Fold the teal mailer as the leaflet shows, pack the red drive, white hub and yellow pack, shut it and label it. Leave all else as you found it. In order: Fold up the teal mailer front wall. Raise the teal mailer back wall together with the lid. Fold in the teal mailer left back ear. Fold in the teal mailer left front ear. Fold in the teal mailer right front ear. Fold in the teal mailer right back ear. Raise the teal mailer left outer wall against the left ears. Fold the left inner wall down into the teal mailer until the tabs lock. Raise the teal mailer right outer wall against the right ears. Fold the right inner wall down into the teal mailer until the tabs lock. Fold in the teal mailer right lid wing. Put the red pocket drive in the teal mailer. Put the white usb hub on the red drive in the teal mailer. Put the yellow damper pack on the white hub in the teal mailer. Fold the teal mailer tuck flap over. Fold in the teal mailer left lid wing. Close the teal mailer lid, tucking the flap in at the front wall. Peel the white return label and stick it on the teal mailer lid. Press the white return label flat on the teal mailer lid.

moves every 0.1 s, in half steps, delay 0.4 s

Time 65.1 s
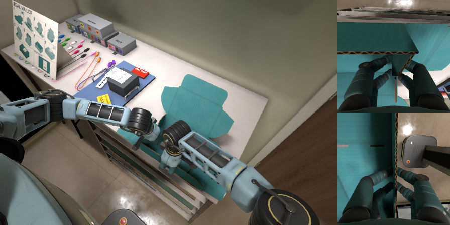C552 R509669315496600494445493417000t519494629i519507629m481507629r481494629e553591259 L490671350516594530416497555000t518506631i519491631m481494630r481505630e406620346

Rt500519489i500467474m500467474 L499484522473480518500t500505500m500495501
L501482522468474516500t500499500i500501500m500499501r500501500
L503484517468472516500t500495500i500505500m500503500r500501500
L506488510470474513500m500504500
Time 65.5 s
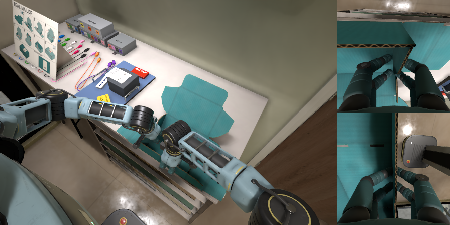C552 R509669316496600495445493417000t519494629i519507629m481507629r481494629e553591259 L490671351511595528416494554008t518511631i519487631m481489630r481510631e408619346

L506492503478480510500t500495500i500505500m500505500
L505494501487484505500t500495500i500505500m500504500
L503496498495488503500t500495500i500505500m500504500
L502498496498492501500t500495500i500505500m500505500
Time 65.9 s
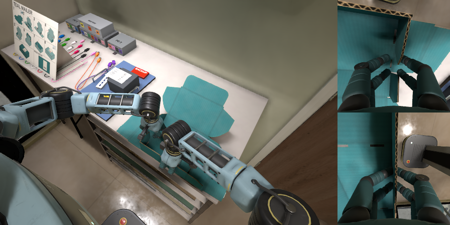C552 R509669316496600494445493417000t519494629i519507629m481507629r481494629e553591259 L490668354499599513410493543013t518514631i519485631m481486631r481515631e414618347

L502498496500494500500t500496500i500505500
Lt500494497i500508496m500508496r500492497
Lt500484492i500523487m500521488r500476490
Lt500483491i500524486m500522487r500475489
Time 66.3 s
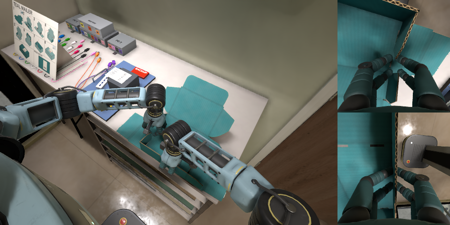C552 R509669316496600495445493417000t519494629i519507629m481507629r481494629e553591259 L491668355494600503406493534001t518509631i519491631m481491631r481516631e418617347

Lt500487494i500519490m500515492r500482493
hold
Lt500489494r500484492
L496498498500502500500t500495497i500511494m500507496r500490496
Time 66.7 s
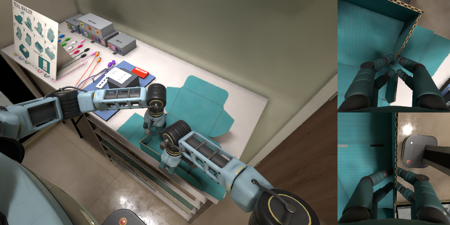C552 R509669316496600495445493417000t519494629i519507629m481507629r481494629e553591259 L491667355494600503405493532000t518505631i519494631m481497629r481512630e418618346

L495498499500504500500t500505499i500498498m500494500r500500499
L495496499500508500500t500512501i500489501m500487502r500506501
L493496500500510500500i500489501m500486502r500507501
L493496500500514500500t500509501m500488502r500507501
L492498502500520500500t501506500m500494500r500504500
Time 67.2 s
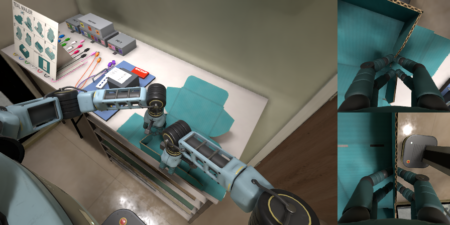C552 R509669316496600494445493417000t519494629i519507629m481507629r481494629e553591259 L491667355494600503406493532000t518505631i519494631m481496629r481511630e418617346

L493500508500530500500m500498500r500501500
L495500515500538500500
L498500513500536500500t500499500m500501500
L499500510500526500500t500495500i500506500m500505500r500496500
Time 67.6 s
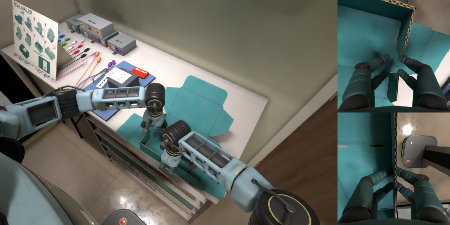C552 R509669315496600494445493417000t519494629i519507629m481507629r481494629e553591259 L490667355494600503408493538016t518517631i519484631m481483631r481517631e417617347

hold
L499498503t500495500m500505500r500496500
Lt500495500i500506500m500505500r500496500
Lt500495500i500506500m500505500r500496500
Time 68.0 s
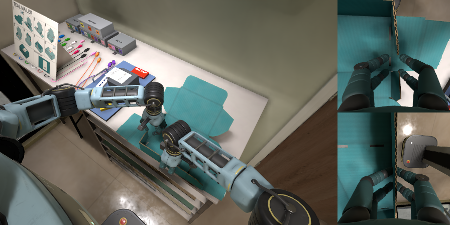C552 R509669316496600494445493417000t519494629i519507629m481507629r481494629e553591259 L489667357495600504417493555019t519519631i519483631m481482631r481517631e416616348

Lt500495500i500506500m500505500r500495500
Lt500495500i500505500m500505500r500495500
Lt500495500m500505500r500495500
Lt500495500m500504500r500495500
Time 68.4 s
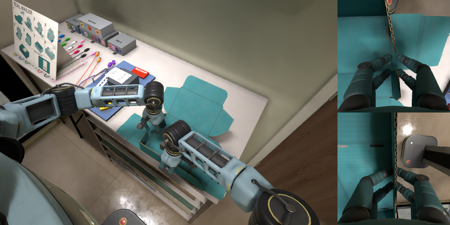C552 R509669316496600494445493417000t519494629i519507629m481507629r481494629e553591259 L489667358495600504419493558006t519512631i519490631m481488631r481513631e416615348

L500498496t500496498i500507496m500506497r500494497
L500498496500498500500t500498498i500507496m500504497r500495497
L500498496500496500500i500507497
R501498497 L500496493500494500500m500504498r500496498
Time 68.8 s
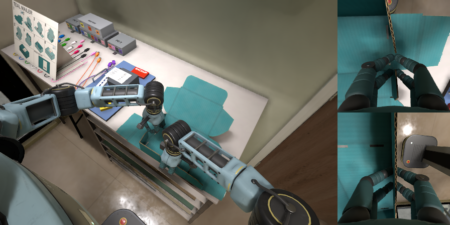C552 R509669316496600494445493417000t519494629i519507629m481507629r481494629e553591259 L489667358495600504419493558000t519508632i519494632m481492631r481509631e416615348

Rt500518490m500466473
hold
hold
L501498497501496502500i500505498
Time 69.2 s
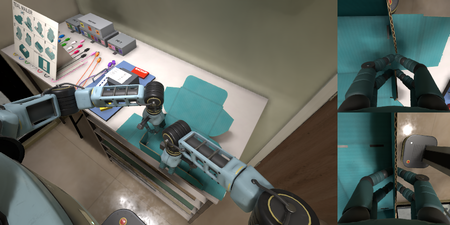C552 R509669316496600494445493417000t519494629i519507629m481507629r481494629e553591259 L490667358495600504418493557000t519508631i519495631m481492631r481509631e416615348

L506500494502488503500t500498499i500504498
L511500491503478505500
L519502484503468505500
L524504481503462505500
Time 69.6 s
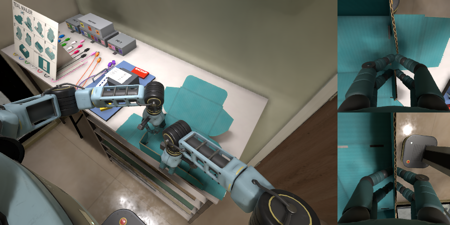C552 R509669315496600494445493417000t519494629i519506629m481507629r481494629e553591259 L490667357495600504417493556000t519508631i519495631m481492631r481509631e416616348

L528508477503460505500
L529512474504462502500
L523516475502466496500
L515520478504470491500
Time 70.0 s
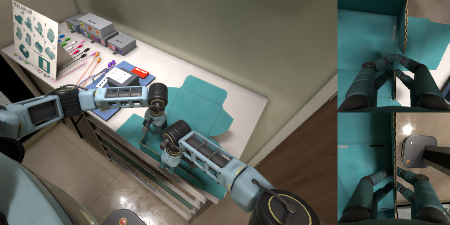C552 R509669315496600494445493417000t519494629i519506629m481507629r481494629e553591259 L492667356491600504411490545000t519508631i519495631m481493631r481509631e419616347

L505522481504478486500
L500522484505488485500
L496520486505494485500
L497518488506498487500
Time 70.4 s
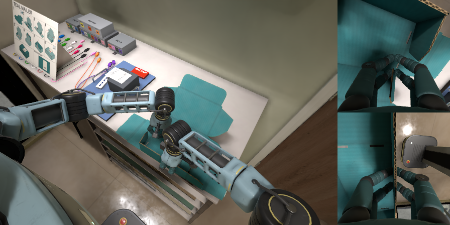C552 R509669315496600494445493417000t519494629i519506629m481507629r481494629e553591259 L496669352490599504404489525000t519508631i519495631m481493631r481508631e425618345

L497518490
L499516494t500498499
L500514496
L498514497i500503498
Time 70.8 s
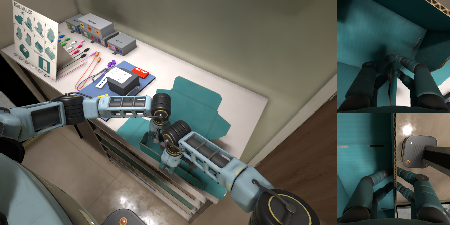C552 R509669315496600494445493417000t519494629i519506629m481507629r481494629e553591259 L497673350497600506402496517000t519508631i519495631m481492631r481508630e422620343

L498514497t500488494i500517490m500518490r500483491
Lt500479488i500529479m500531479r500470480
Lt500475484i500535471m500537472r500464473
hold
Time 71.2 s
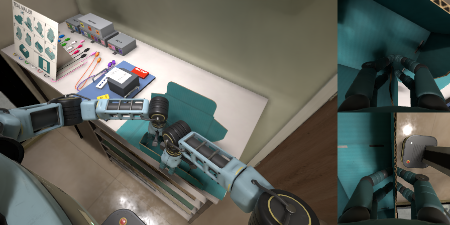C552 R509670315496600494445493417000t519494629i519506629m481507629r481494629e553591259 L497674349500600508401499517000t519509631i519496630m481493631r481508630e420622343

hold
Rt500510495i500481489m500480488r500518489 Lt500476486i500535473m500535473
R499496498500498500500t500499500i500500501m500501500r500501500
R499494498502498499500t500498500i500502500m500502500r500498500
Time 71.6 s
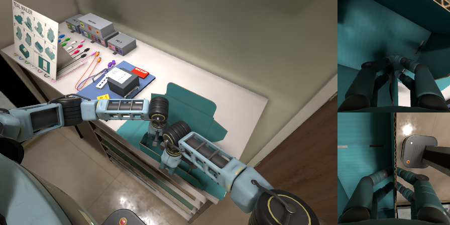C552 R509670315496600494445493417000t519494629i519506629m481507629r481494629e553591259 L497675349500600507401499517000t519507629i519497629m481495630r481507630e420622343

Rt500496500i500504500m500504500r500496500 Lt500476485
R502494496503498501500t500489500i500511499m500510500r500488500
R509492488503498501500t500484501i500517500m500517500r500483501
R527490463506498503500i500519500m500519500
R548488439508500507500t500492501i500511501m500511501
R570490426508500507500i500503501m500503501r500496501
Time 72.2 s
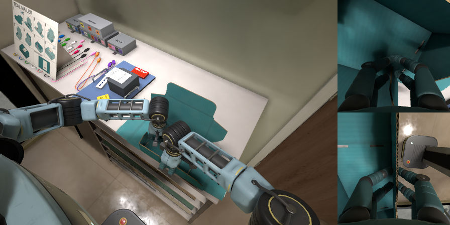C552 R509669315497600495446494416002t519491629i519510630m481510630r481492629e553591259 L497675349500600507401499517000t519507629i519497629m481495630r481507630e420622343

R588492425507500508500t500498501i500498501m500498501
R604494425506500506500
R609496429r500499500
R584498446502500503500
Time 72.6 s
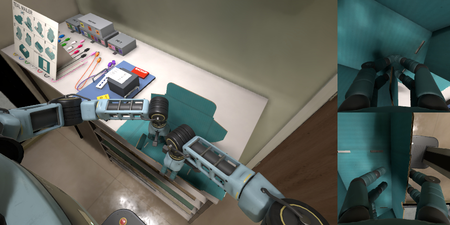C552 R512668311496600498446496416035t519476630i519527630m481527630r481477630e558590253 L497675349500600507401499517000t519507629i519497629m481495630r481507630e420622343

R547498470
hold
hold
hold
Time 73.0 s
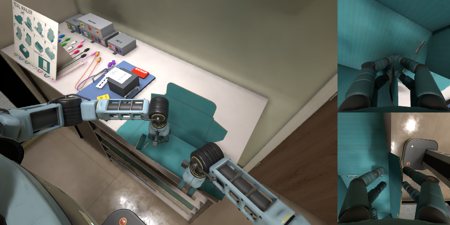C552 R528667299492600502446498416035t519474631i519526631m481526631r481475631e566588233 L497675349500600507401499516000t519507629i519498629m481495630r481507630e420622343

hold
hold
R498500501
hold
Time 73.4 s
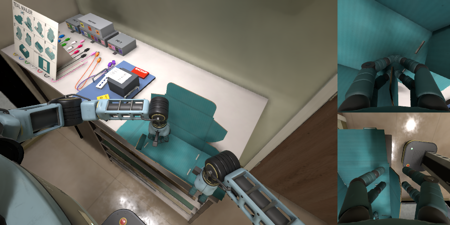C552 R534667295491600503447497415035t519474631i519525631m481525631r481474631e567587227 L497675349500600507401499516000t519507629i519498629m481495630r481507630e420622343

R497500502
R498498501
R498498501
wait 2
R511504491
R520508483499500498500e503496485
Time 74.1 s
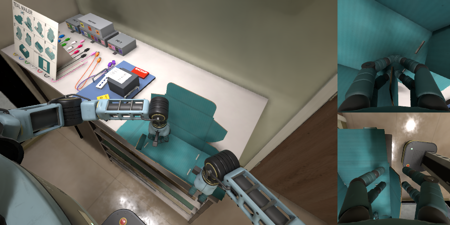C552 R534667296491600502447497416035t519474631i519525631m481525631r481474631e567587228 L497675349500600507401499516000t519507629i519498629m481495630r481507630e420622343

R525510488e502496487
R524508502e500498500
R526504533e496502525
R528502564e491504552
R516500590497500502500e482504585
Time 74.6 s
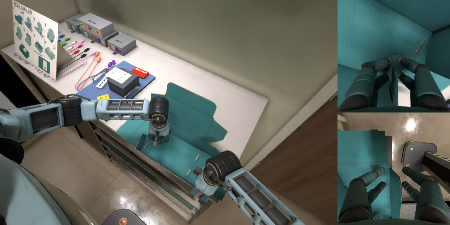C552 R535667295491600502447497415035t519474631i519525631m481525631r481474631e567587226 L497675349500600507401499517000t519507629i519498629m481495630r481507630e420622343

R495500603493500504500e472508602
R465502595491500505500e464514605
R439502578490500506500m500498500
R425510553491500505500 L496510498
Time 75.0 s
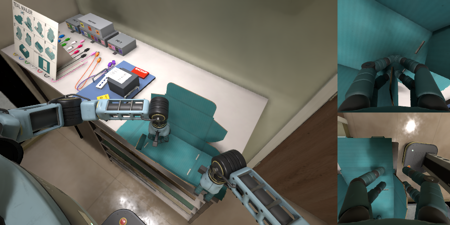C552 R540668298491600502447497415035t519474631i519525631m481526631r481474631e567587229 L497675349500600507401499516000t519507629i519498629m481495630r481507630e420622343

R421516535493500504500
R437518518
R457514506
R477508500
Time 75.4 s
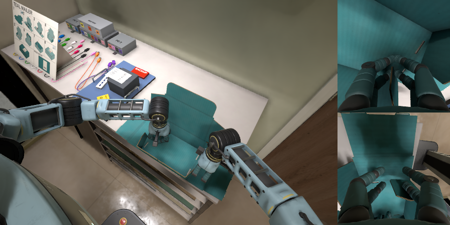C552 R537668313488599497447491416035t519474631i519525631m481526631r481474631e562589245 L497675349500600507401499517000t519507629i519498629m481495630r481507630e420622343

R495500496503500501500
R526488489510502497500m500501500
R562474483519502489500
R596462478530504485500
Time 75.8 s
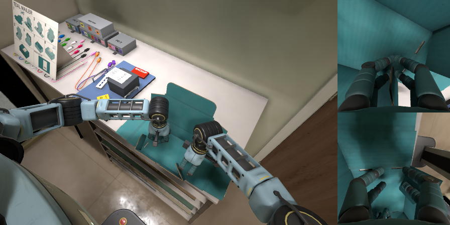C552 R526671318486599493447487416035t519474631i519525631m481524631r481474631e557591253 L497675349500600507401499517000t519507629i519498629m481495630r481507630e420622343

R617454482542504480500m500502500
R628452497555508479500m500501500
R627454516564508479500
R607468540551508484500
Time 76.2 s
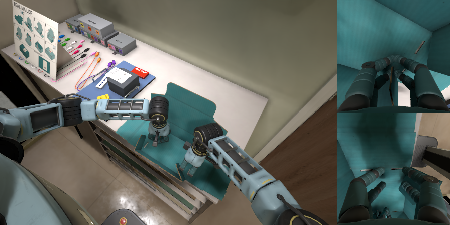C552 R529670317488599498447492416035t519474631i519525631m481524631r481474631e559590249 L497675349500600507401499517000t519507629i519498629m481495630r481507630e420622343

R580488558
R545520553
R513544534503500498500e491518536
R491552512e493518523
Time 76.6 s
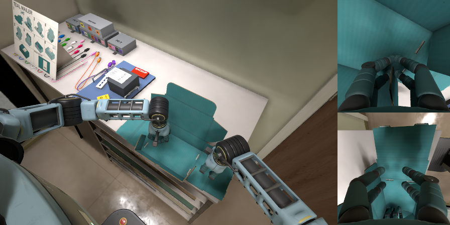C552 R549662316499597525444521420035t519474631i519525631m481526631r481474631e566586232 L497675349500600507401499516000t519507629i519498629m481495630r481507630e420622343

R478546494
R462530471
R447516452t500505500i500495500m500495500r500505500
R429504449497500499500
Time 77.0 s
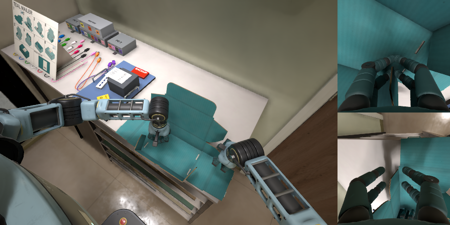C552 R559663324504593537444533424035t519474631i519525631m481526631r481474631e566588232 L497675349500600507401499517000t519507629i519498629m481495630r481507630e420622343

R413498463494500497500t500505500i500495500r500500501
R406496494491500496500t500506500i500495500m500495500r500499500
R410496525490498494500i500496500m500495500e483502570
R422496553490498494500t500507498i500489497m500490497r500514497
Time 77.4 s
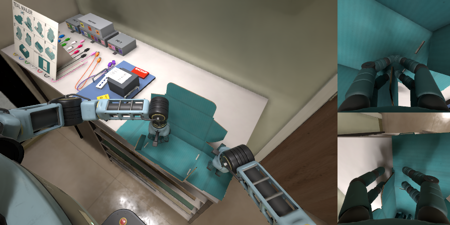C552 R555669321504592538444533424033t519475631i519525631m481525631r481474631e566589231 L497675349500600507401499517000t519507629i519498629m481495630r481507630e420622343

R440496568490498494500t500515493i500477490m500478490r500528490
R459496565t500519491i500471485m500471485r500535485
R477496555t500496502i500506503m500505503r500500502
R489496537i500513505m500514506r500489505
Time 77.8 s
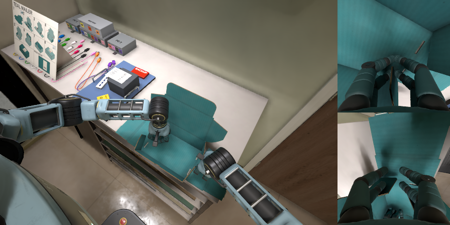C552 R541669318506594535445532423020t519482631i519519631m481519631r481474631e565590234 L497675349500600507401499516000t519507629i519498629m481495630r481507630e420622343

R498494517t500491504i500513505m500513505r500486506
R508480490497498502500m500507502r500489504
R519462468492496502500r500492503
R525442448484494505500r500494502
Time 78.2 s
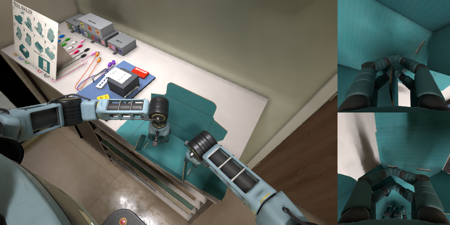C552 R533668328508595530446529421000t519492627i519504626m481505626r481493626e561591247 L497675349500600507401499517000t519507629i519498629m481495630r481507630e420622343

R526434438478496506500t500496500i500504501m500504501r500492501
R515440447473512509500i500504500m500504500r500493500
R501456458470536513500r500495499
R489470474467574515500m500502500r500500499e489482529
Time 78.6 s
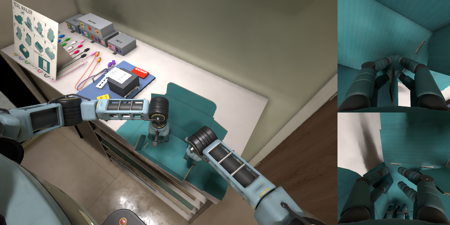C552 R534666329507595529447528420017t519483631i519516631m481517631r481481632e561589247 L497675349500600507401499516000t519507629i519498629m481495630r481507630e420622343

R485480483468606516500r500504498
R487488489477620511500r500505499
R492494493485622506500
R495498496494620501500
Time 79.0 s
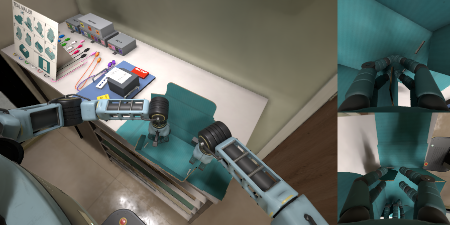C552 R537656320504599516442515420024t519480631i519520631m481520631r481474633e563584242 L497675349500600507401499516000t519507629i519498629m481495630r481507630e420622343

R499500498498622497500
R503504501499624491500
R503506501497620488500r500501500
R503506501498588489500
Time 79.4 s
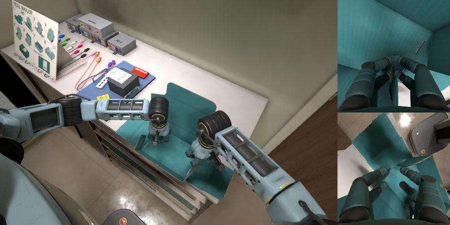C552 R535654317501600501406501467025t519479631i519521631m481521631r481478631e562583247 L497675349500600507401499516000t519507629i519498629m481495630r481507630e420622343

R500504500499550494500
hold
hold
hold
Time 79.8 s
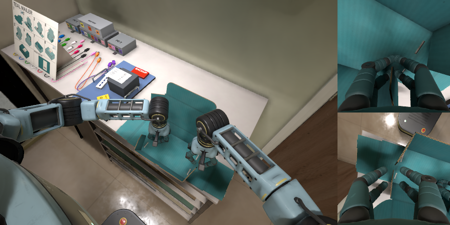C552 R535654317504600498406504534025t519479631i519521631m481521631r481479631e561584249 L497675349500600507401499516000t519507629i519498629m481495630r481507630e420622343

hold
R494522494497500506500t500505500i500495500m500495500r500506500 L496512498497502502500
R490546492491500512500 L497512499492500502500
R489562493486500515500t500505500m500495500 L497514499488500503500
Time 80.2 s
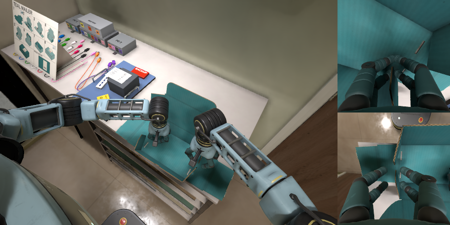C552 R535655317506600496416507554025t519479631i519521631m481521631r481479631e560585250 L497675349500600507401499516000t519507629i519498629m481495630r481507630e420622343

R491562496484500516500t500502499i500499499m500498499r500502499 L497514499488500503500
R495552499485500514500t500506498i500492497m500491497r500509497
R498540501487500510500t500501500i500498500m500498500r500501500
R498524501490500506500t500504499i500494498m500493498r500507498 Li500534472
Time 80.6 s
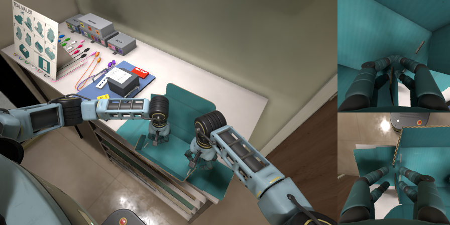C552 R535659317502600493416505554017t519483631i519517631m481517631r481484631e560586250 L497675349500600505401499516000t519507629i519498629m481495630r481507630e420622343

R498512501495500503500t500508497i500488496m500488495r500513495 Lt499475485
Rt500499501i500501501m500502501r500498501
R500500500t500502501i500500502m500500502r500501502
Rt500500501i500500501m500501501r500500501
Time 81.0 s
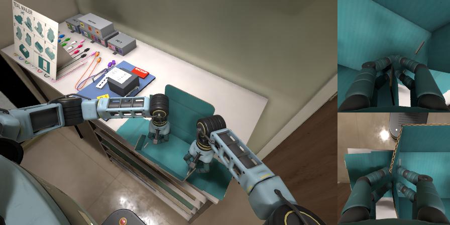C552 R534667316495599485416504553009t519487630i519513630m481512630r481488630e557592253 L497675349499600501401499516000t519507629i519498629m481495630r481507630e421622343

Rt500513494i500482491m500482491r500519490
Rt500522487i500467478m500467478r500533477
Rt500498501i500504502m500502502r500496502
Rt500506498i500490496m500492497r500509496
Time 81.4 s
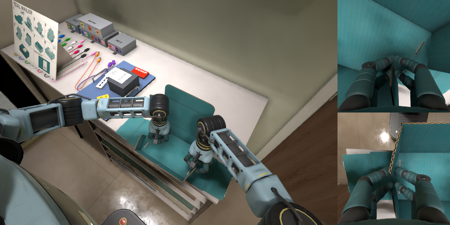C552 R533668316494598483415504553005t519489631i519510630m481510630r481491630e556593255 L497675349499600501401499516000t518507629i519498629m481495630r481507630e421622343

Rt500516492i500477486m500478486r500523485
Rt500521488i500470480m500473480r500529479
Rm500473480r500529479
R502504503t499521487i500470479m500471479r500530478
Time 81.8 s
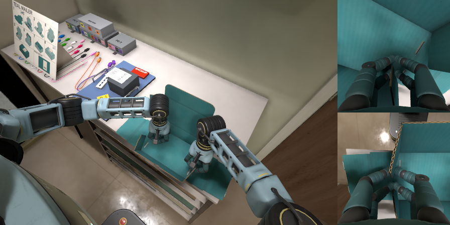C552 R534668316494598483416504553000t519492630i519507629m481506629r481495629e556593255 L497675349499600501401499516000t518507629i519498629m481495630r481507630e421622343

R502508508498500501500t499523485i500467475m500469476r500533474
R504512511
R504514511498500501500t500518490i500474483m500475483r500527482 L497512499497502502500
R504514511t500506497i500490495m500491495r500510495
R503510510t500499500i500501500m500501500r500499500
R502508508t500497500i500504500m500505501r500497500
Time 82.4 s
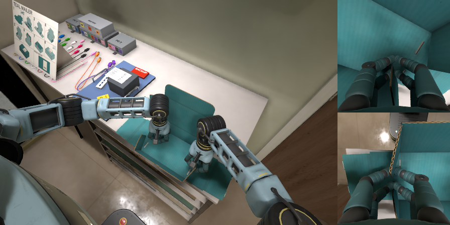C552 R534669316494598483416504553000t519493629i519506629m481505629r481495629e556593255 L497675349499600501401499516000t518507629i519498629m481495630r481507630e421622343

R502504508t500497500i500504500m500506501r500498499
R504502507
R503500505t500497501i500505502m500501502r500498501
R501498502t500497501i500505502m500500502r500497501 Lm500534473
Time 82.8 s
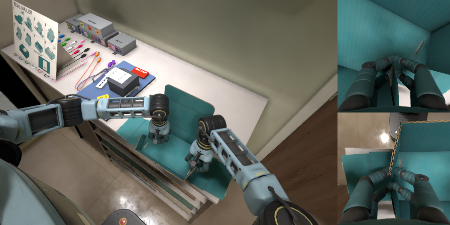C552 R534669317493598482416504554000t519492630i519506629m481503628r481493630e555593256 L497675349499600501401499516000t518507629i519498629m481495630r481507630e421621343

hold
R500498500t500498501m500498501r500498501 Lt500478487i500531475m500532476r500467477
Rm500496501 Lt500484491i500524483m500525484r500474484
Rm500498500 Lt500490495i500515490m500516491r500483491
